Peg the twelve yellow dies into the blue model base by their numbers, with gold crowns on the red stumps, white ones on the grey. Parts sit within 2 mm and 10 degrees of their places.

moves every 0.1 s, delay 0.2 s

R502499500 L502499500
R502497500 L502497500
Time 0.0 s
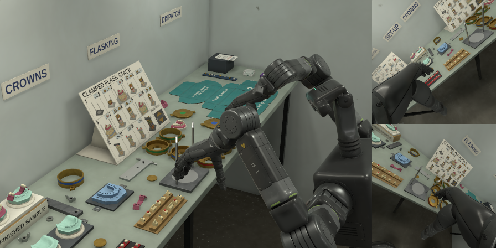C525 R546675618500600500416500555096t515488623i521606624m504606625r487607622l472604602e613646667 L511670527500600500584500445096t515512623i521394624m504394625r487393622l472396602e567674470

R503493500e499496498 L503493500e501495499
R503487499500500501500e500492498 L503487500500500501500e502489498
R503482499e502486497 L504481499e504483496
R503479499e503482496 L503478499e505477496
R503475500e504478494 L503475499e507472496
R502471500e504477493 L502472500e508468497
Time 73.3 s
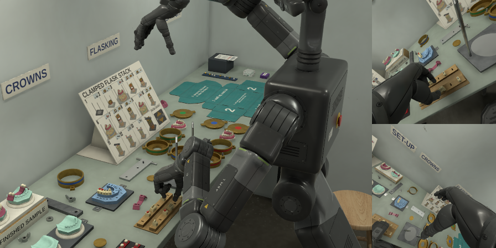C525 R477608609500600501411500545096t515488623i521606624m504606625r487607622l472604602e546581658 L487720581500600500589500455012t515472624i515434626m507457574r490460566l479461560e509690493

hold
hold
L501499500
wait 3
L501504500500500501500
L501510500
L501517500
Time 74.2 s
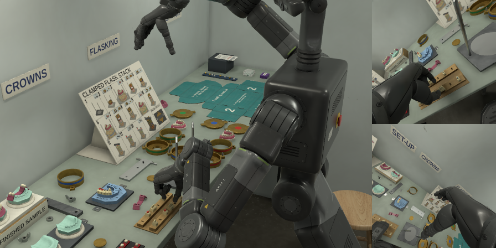C525 R477608609500600500411500545096t515488623i521606624m504606625r487607622l472604602e546581658 L487720581501600500589499454012t515472624i515434626m507457574r490460566l479461560e509690493

L501518500
L501515500
L501508501
L501503501
hold
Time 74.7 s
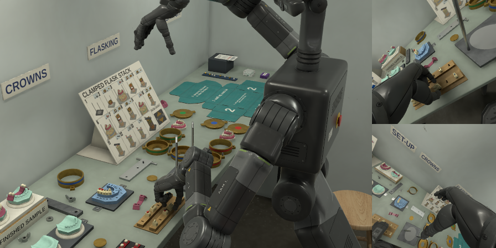C525 R477608609500600500411500545096t515488623i521606624m504606625r487607622l472604602e546581658 L487728581500600500589500454012t515472624i515434626m507457574r490460566l479461560e512691491

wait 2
Lt500495500i500506500
hold
Li500506500
Lt500496500i501507500
Lt500496500i500502499
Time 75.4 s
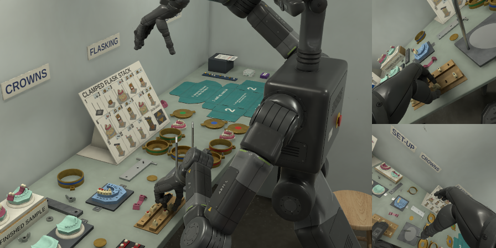C525 R477608609500600500411500545096t515488623i521606624m504606625r487607622l472604602e546581658 L487728581500600500589500454006t515469624i515438626m507457574r490460566l479461560e512691491

Lt500499500i501504499
Lt500495498i501508497m500500499r500500499l500500499
Lt501491497i502512496m500500497r500500497l500500497
Lt501489496i502512496
Lt501488496i502513496m500500497r500500497
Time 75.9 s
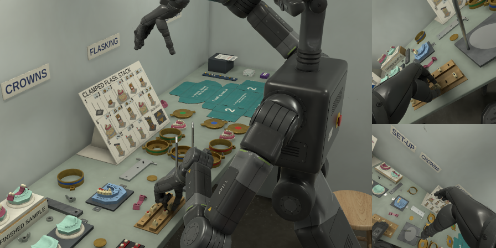C525 R477608609500600500411500545096t515488623i521606624m504606625r487607622l472604602e546581658 L487728581500600500589500454004t515468625i516440626m507457574r490460566l479461560e512691491

Lm500500497r500500497l501499497
Lt501489497m500500497
L501497500m500500497r500500497
L501494500m500500497r500500497l500500498
L500487501
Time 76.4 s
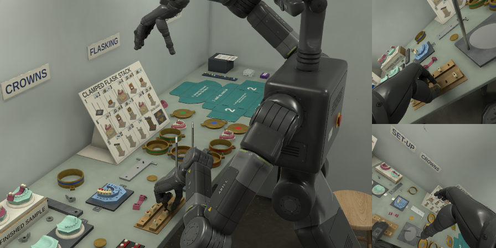C525 R477608609500600500411500545096t515488623i521606624m504606625r487607622l472604602e546581658 L487728581500600500589500454002t515467624i516441626m507456569r490460561l479460555e512691491

L498477502500501501500i502512496m500500497r500499497l500500498e489494503
L489470505500503501500e482490507
L474468511499507501500e475486511
L457475517498510501500m500499498r499499499l500499499e472484515
L446483521498513501500
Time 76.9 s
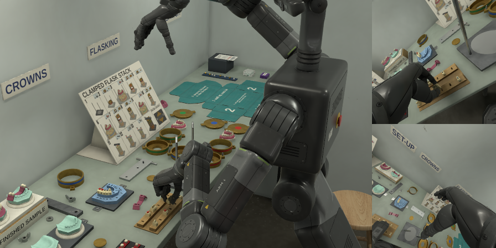C525 R477608609500600501411500545096t515488623i521606624m504606625r487607622l472604602e546581658 L486721582499600500588501453003t515467624i516442626m507456565r491459557l479460552e508689493

L441491523497515501500
L438493524498516502500r500498499l500499499
L441496523498515503500
L444498521499513503500
L456505518499509502500
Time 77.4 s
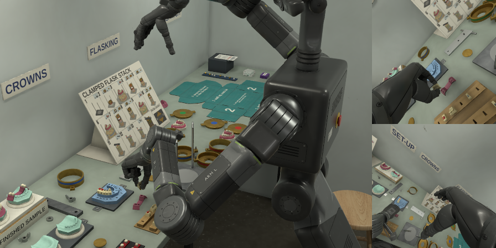C525 R477608609500600501411500545096t515488623i521606624m504606625r487607622l472604602e546581658 L460713591498600496576499435003t515467624i516442626m507455563r490458556l478459551e495682502

L472513511500505501500
L488517506
L497513502
L501507501
hold
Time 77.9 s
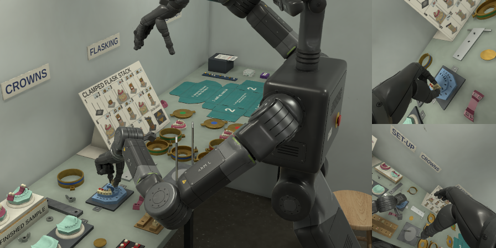C525 R477608609500600500411500545096t515488623i521606624m504606625r487607622l472604602e547581658 L441717599495600495566500425003t515467624i516442626m507455563r490457556l478458551e490679511

hold
Lt502488496i502511496
hold
hold
hold
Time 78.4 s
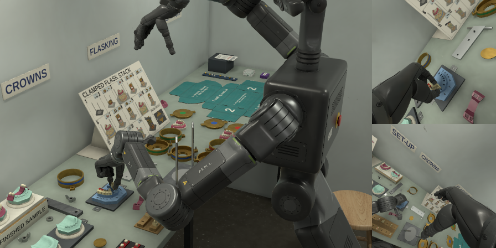C525 R477608609500600500411500545096t515488623i521606624m504606625r487607622l472604602e547581658 L441719599495600496566500425003t515467624i516442626m507455563r490457556l478458551e490680511

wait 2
L501500499500499501500
L501502499500497502500
L501503499
L501503500
L501503500
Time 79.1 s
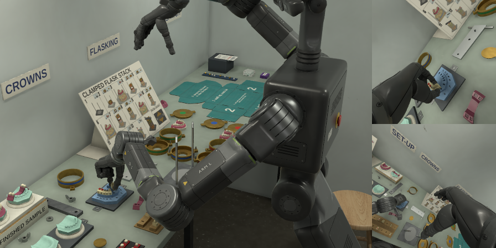C525 R477608609500600500411500545096t515488623i521606624m504606625r487607622l472604602e547581658 L441720598494600496568501426003t515467624i516442626m507455563r490457556l478458551e491680511

L501504501
L501504501501500499500
L501504500
L501502500501500499500
hold
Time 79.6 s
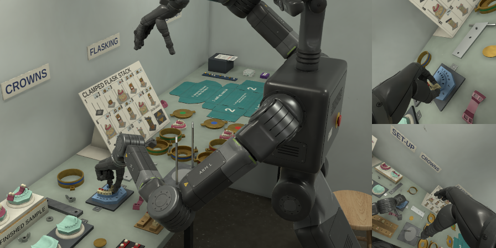C525 R477608609500600500411500545096t515488623i521606624m504606625r487607622l472604602e547581658 L440722598494600496568501427003t515467624i516442626m507455563r490457556l478458551e491681511

hold
hold
L501500500502500498500
L500501499504500496500
L500503499
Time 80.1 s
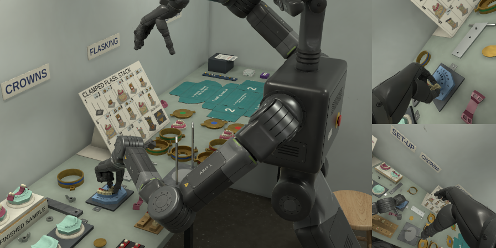C525 R477608609500600500411500545096t515488623i521606624m504606625r487607622l472604602e547581658 L440723598495600497568501427003t515467624i516442626m507455563r490457556l478458551e492682511

L500502500502500498500
hold
L501500500
hold
hold
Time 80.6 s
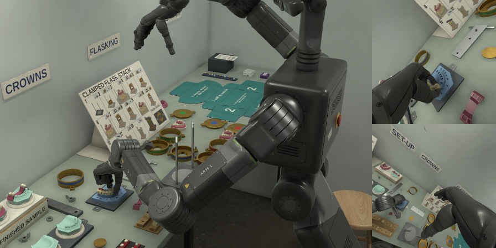C525 R477608609500600500411500545096t515488623i521606624m504606625r487607622l472604602e547581658 L440724598499600501568501427003t515467624i516442626m507455563r490457556l478458551e492682510

hold
Lt501494498i501506498
Lt500501500i500501500
Li500499500
Lt500501500i500498500
Lt500502500i500498500
Lt500503500i499497500
Lt500504500i499497500
Lt500502500i499496499m500501504r500501502l500501501
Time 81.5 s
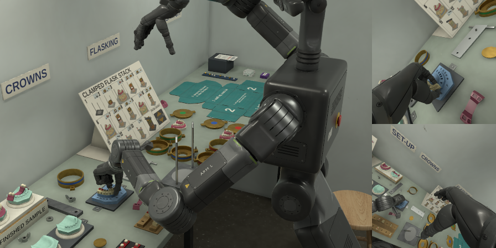C525 R477608609500600500411500545096t515488623i521606624m504606625r487607622l472604602e547581658 L440724598499600501568501427007t515469624i516439626m507455563r490457556l478458551e492682510

Lr500502506l500502505
Lt500499500i500498500m500502505r500501505l500502504
Lm499500506r500501503l501501506
Lr500502504
Lm500499504l501500504
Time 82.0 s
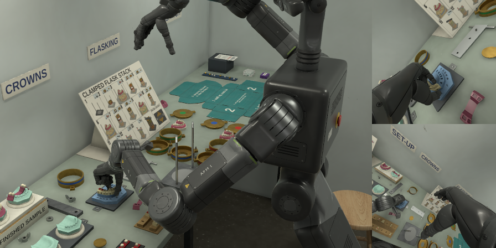C525 R477608609500600500411500545096t515488623i521606624m504606625r487607622l472604602e547581658 L440724598499600501568501427011t515472624i515435625m507457567r490459560l478460554e492682510

Lm500500502l500500502
L501495500m500500502r500500502
L501490500m500500502
L503484500
L506479499r500499501
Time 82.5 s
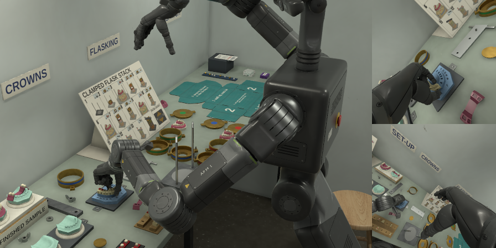C525 R477608609500600500411500545096t515488623i521606624m504606625r487607622l472604602e547581658 L440724598499600501568501427011t515471624i515434626m506457573r490461564l478461559e492682510

L514479494500497500500
L527485486500493500500
L541494478500488500500e514504473
L551499472500484500500
L553502471499482499500
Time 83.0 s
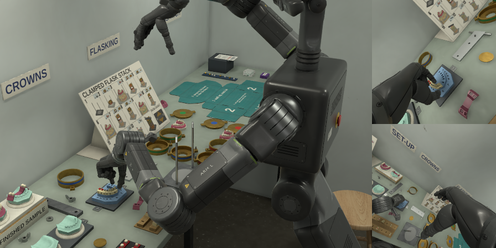C525 R477608609500600500411500545096t515488623i521606624m504606625r487607622l472604602e547581658 L445716595499600501571501430011t515471624i515434626m507457574r490460566l478461559e492681506

L552503472499482499500
L544505477499485499500
L533507483
L522508490499496499500
L511507495
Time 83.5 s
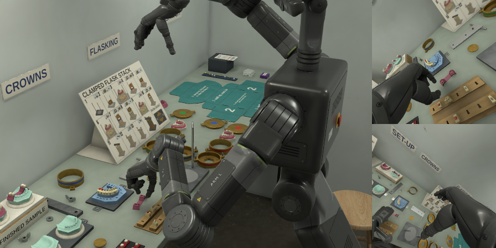C525 R477608609500600500411500545096t515488623i521606624m504606625r487607622l472604602e547581658 L468717582499600501588501452011t515471624i515434626m507457574r490460566l478461559e503685493

L504505499
hold
hold
hold
hold
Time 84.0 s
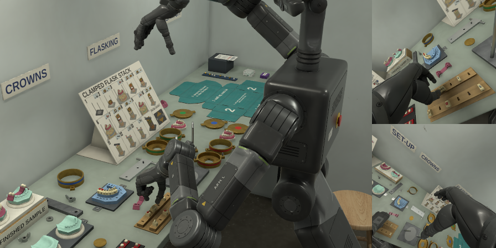C525 R477608609500600500411500545096t515488623i521606624m504606625r487607622l472604602e546581658 L474720579500600500589500455011t515471624i515434626m507457574r490460566l478461559e506686490

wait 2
L501504501
L502509501500501500500
L502516501
L502518500
L501515500
L501509500
